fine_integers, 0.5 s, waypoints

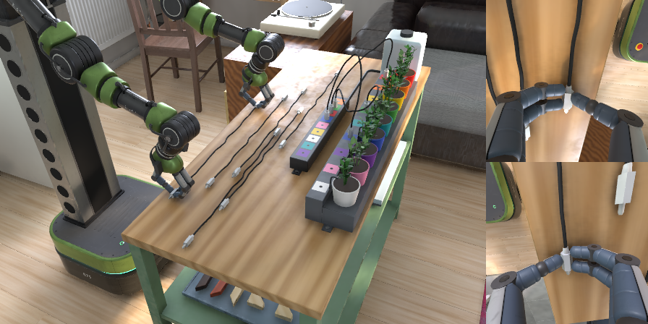R 613 -266 803, 6 0 -100, 100 -1 6, 10, tips 0 -14 130, 12 13 131, -12 13 131. L 616 248 804, 6 0 -100, -100 0 -6, 8, tips 0 14 130, 12 -11 131, -12 -12 131. Base. Camera 1270 -997 1627, -40 69 -61, 88 47 -6
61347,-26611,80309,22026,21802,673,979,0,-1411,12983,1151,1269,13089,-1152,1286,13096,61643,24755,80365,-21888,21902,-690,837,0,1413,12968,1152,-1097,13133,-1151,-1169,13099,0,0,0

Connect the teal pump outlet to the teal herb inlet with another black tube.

61359,-26610,80248,22033,21803,685,0,0,-997,12738,1151,1016,12934,-1151,886,12964,61632,24746,80342,-21845,21882,-609,0,0,1014,12746,1152,-723,12904,-1151,-938,12926,-49,1,0
